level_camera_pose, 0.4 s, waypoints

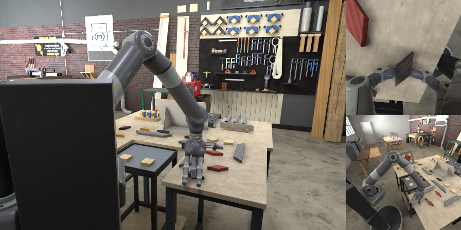R 107 526 974, -1 100 -7, -19 -7 -98, 33, tips 0 -29 158, 30 125 157, 0 27 161, -30 125 157. Base. Camera 543, 0 24 97, 100 -1 0
R527631494499600493481493402033t500500500i500500500m500500500r500500500 B500500500

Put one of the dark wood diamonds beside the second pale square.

R527630494499600493481493402028t500501499i500488510m500496498r500488509
